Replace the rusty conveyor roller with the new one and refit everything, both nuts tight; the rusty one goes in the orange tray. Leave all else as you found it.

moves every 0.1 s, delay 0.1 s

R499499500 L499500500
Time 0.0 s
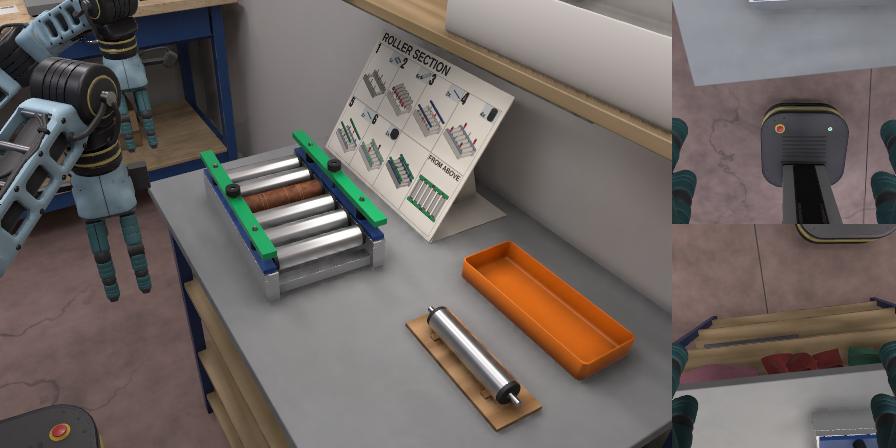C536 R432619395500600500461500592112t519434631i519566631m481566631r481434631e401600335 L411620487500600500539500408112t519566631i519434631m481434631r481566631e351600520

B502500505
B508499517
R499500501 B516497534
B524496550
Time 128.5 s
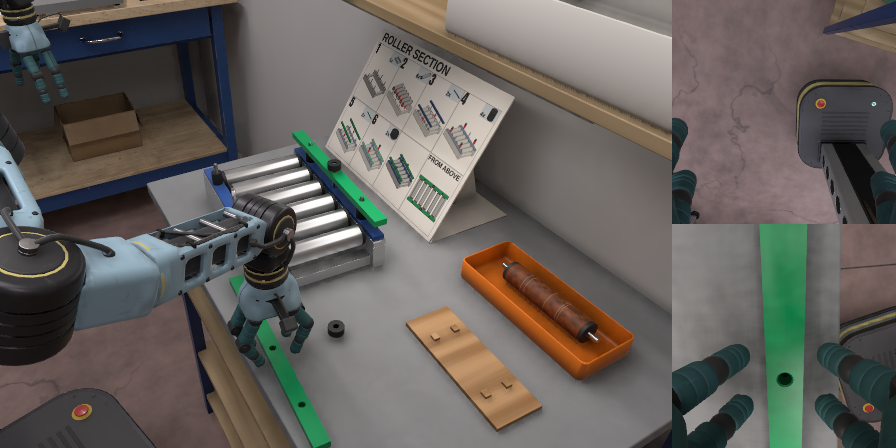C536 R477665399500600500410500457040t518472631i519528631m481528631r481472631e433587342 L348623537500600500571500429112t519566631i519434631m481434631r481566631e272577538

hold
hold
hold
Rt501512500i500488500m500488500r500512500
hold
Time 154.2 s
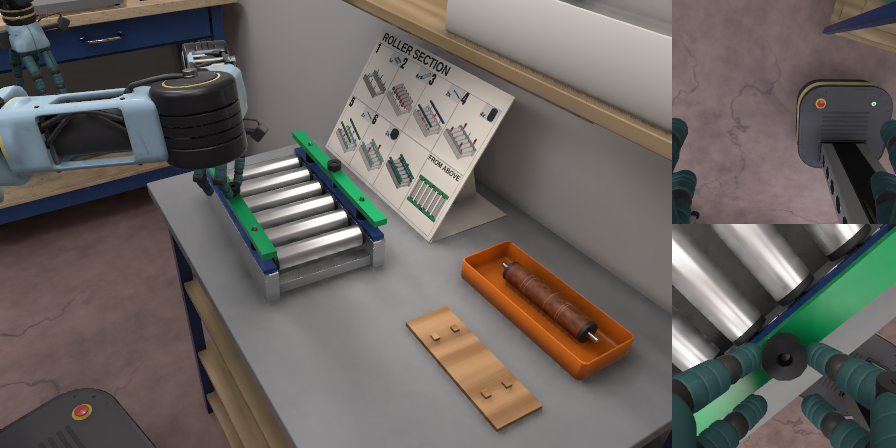C536 R451639469500600500475500403024t519480631i519520631m481519631r481481631e463572395 L348623538500600500571500429112t519566631i519434631m481434631r481566631e272577538

R502500505500537500500t500499500
R505500508500560500500t500506498i500490497m500494497r500507497e500498510
R507500508500573500500t500513495i500481492m500486493r500515493e500497509
R509499507501578500500t500517493i500473488m500480490r500521489e500498506
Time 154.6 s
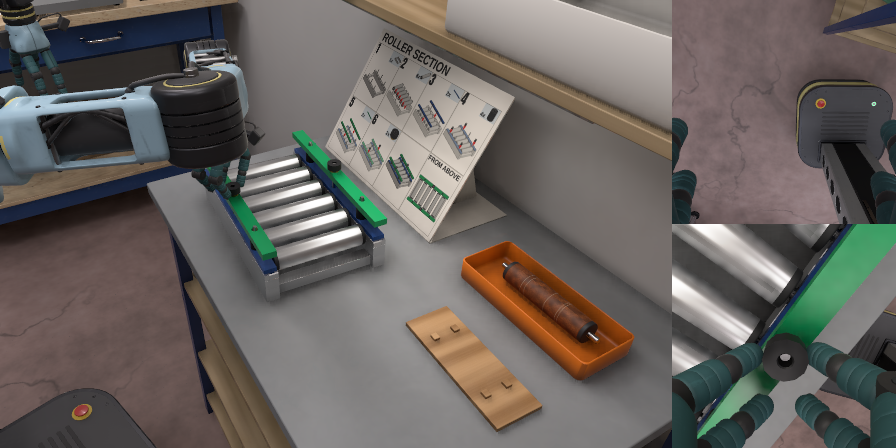C536 R451640471500600500446500416023t519481631i519520632m481514631r481486631e463572396 L348623538500600500571500429112t519566631i519434631m481434631r481566631e272577538

R510499505501579500500r500516492e500499504
R512499503501580500500t500516494e500499501
R512499500500580500500i500474488e500499500
R512499497500580500500e500499497
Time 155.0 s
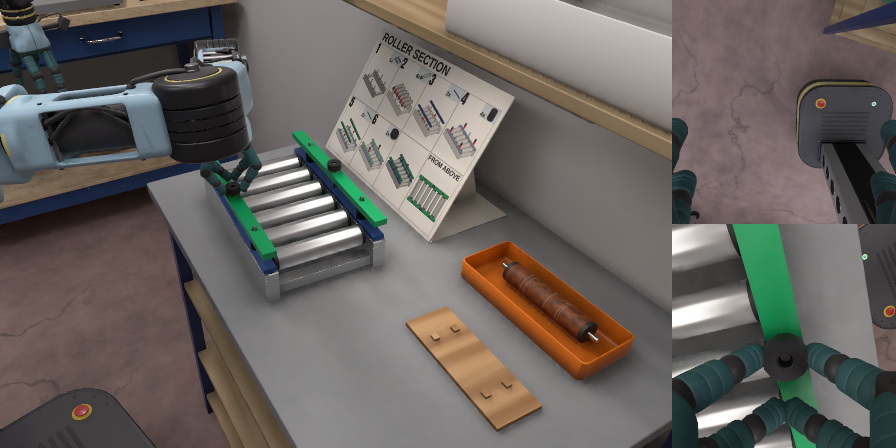C536 R455640473500600500401500488020t519483630i519519631m481506627r481495627e463571398 L348623538500600500571500429112t519566631i519434631m481434631r481566631e272577538

R511499495500580500500e500499495
R510499493500580499500e499497495
R508499491500580499500e499497493
R506499489500580500500e499499490
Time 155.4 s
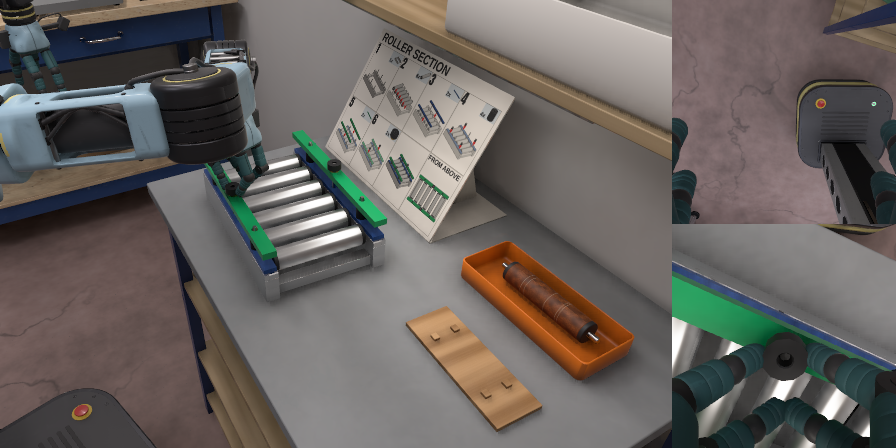C536 R458640471500600500429500570020t519483630i519519631m481506627r481495627e463571396 L348623537500600500571500429112t519566631i519434631m481434631r481566631e272577538

R503499488500580500500e499498489
R501499487500580500500
R498499487500580500500
R495499488500580500500
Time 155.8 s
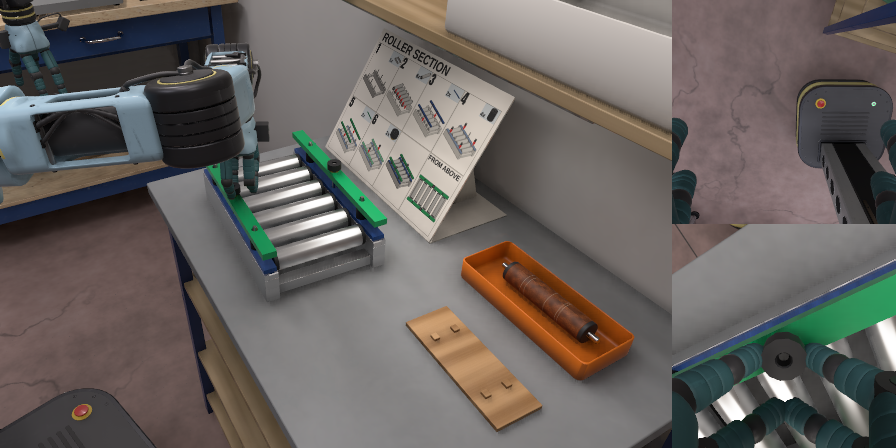C536 R460640468500600500510500599020t519482631i519518631m481506627r481495627e462570393 L347623537500600500571500429112t519566631i519434631m481434631r481566631e272577538

R493499490500580500500e499499491
R491499492500580500500e499497493
R489499494501580500500e499497495
R488499496500580500500e499496499
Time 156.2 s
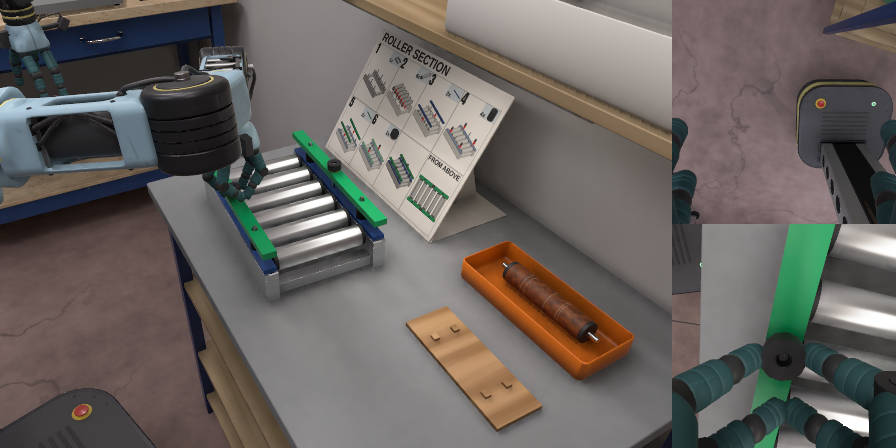C536 R458640464500600500584500554020t519482631i519518631m481506627r481495627e462570390 L347623538500600500571500429112t519566631i519434631m481434631r481566631e272577538

R488499499500580500500
R488499502500580500500
R489499505500580499500
R491499505500567499500
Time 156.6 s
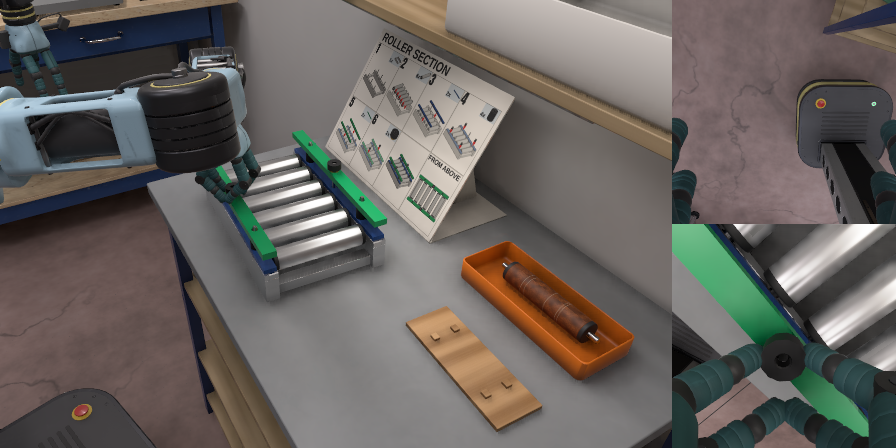C536 R454640464500600500595500468019t518482631i519518631m481506627r481495627e462569389 L347623538500600500571500429112t519566631i519434631m481434631r481566631e272578538

R495499503500543500500
hold
R499499500
hold
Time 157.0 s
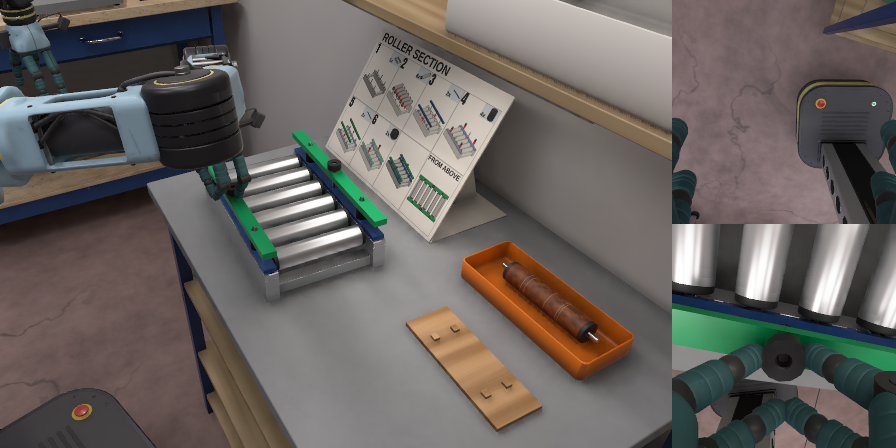C536 R452640465500600500561500421019t518482631i519518631m481506627r481495627e462570391 L348623538500600500571500429112t519566631i519434631m481434631r481566631e272578538

hold
R500499499501498499500t500511496i500484494m500494497r500506497
R501499498500492499500t500504499i500495498m500498499r500502499e500497499
R503499496500472500500t500499500i500501500m500501500r500499500
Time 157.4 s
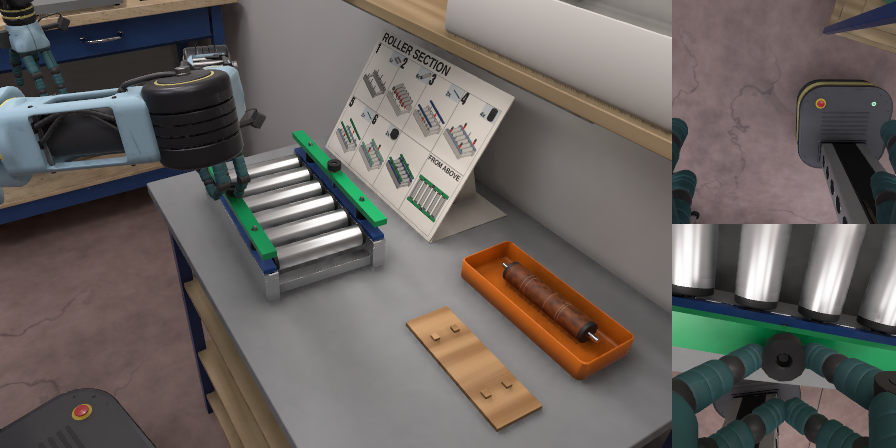C536 R451640465500600500561500421020t518482631i519518631m481506627r481494627e462570391 L348623538500600500571500429112t519566631i519434631m481434631r481566631e272578538

R507499494500449500500t500497500i500503500m500503500r500497500
R509500493500432500500t500495500i500504500m500505500r500495500e499500494
R511500494500424500500t500492500i500508500m500512502r500487502
R512500497500422500500t500494500i500505500m500514503r500486503
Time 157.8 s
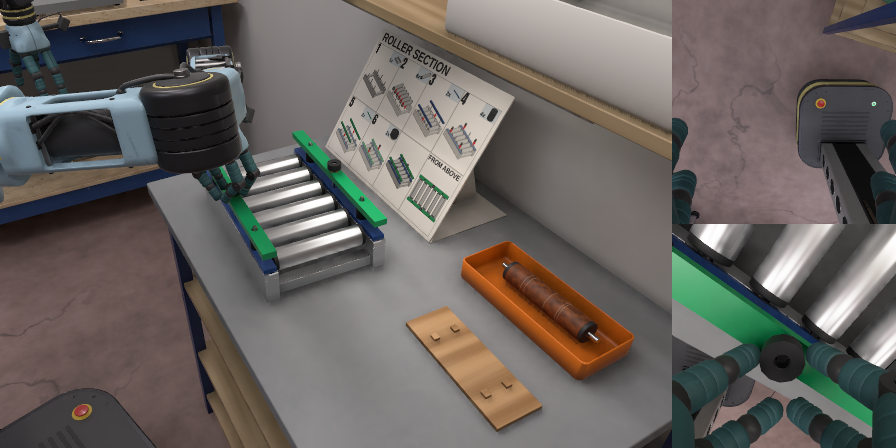C536 R454640464500600500593500464028t518477631i519522631m481510627r481490627e462570390 L348623538500600500571500429112t519566631i519434631m481434631r481566631e272577538

R512499500500421500500t500498500m500512503r500487503
R512500503500421500500t500501500m500508502e501502502
R511499505500420500500r500495501e501500506
R509500508500420500500e501498510
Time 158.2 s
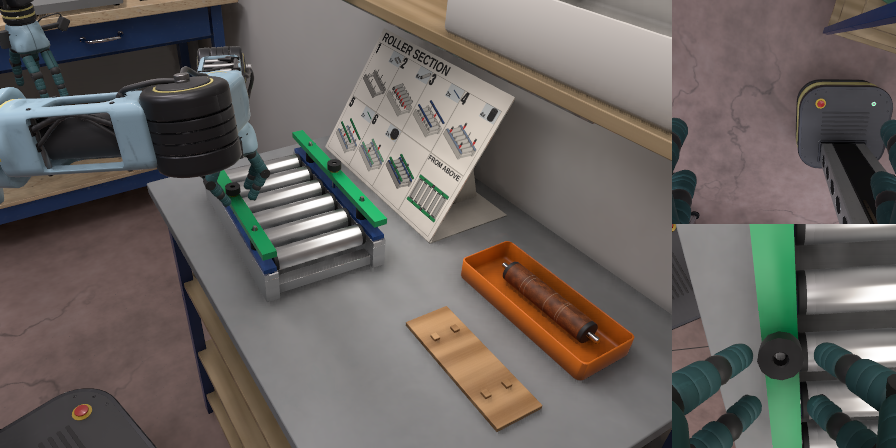C536 R458640464500600500587500549036t518474631i519526631m481523630r481477630e462571389 L348623538500600500571500429112t519566631i519434631m481434631r481566631e272577538

R506500509500420500500e501499511
R504499511500421499500m500501501e501499513
R501499511500421499500
R499499512500421500500
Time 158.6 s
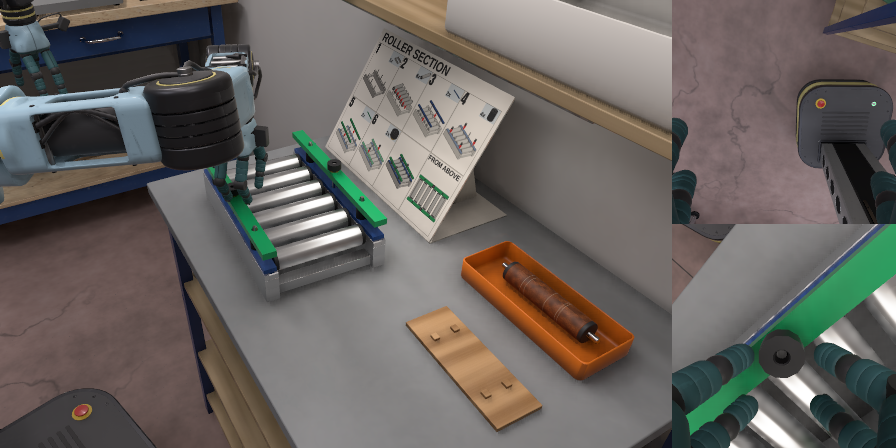C536 R460640468500600500516500599035t518474631i519526631m481525631r481475631e462570392 L348623538500600500571500429112t519566631i519434631m481434631r481566631e272577538

R496500511500421500500
R493500510500421500500e501502511
R491500509500421500500e500498512
R489499507500421500500
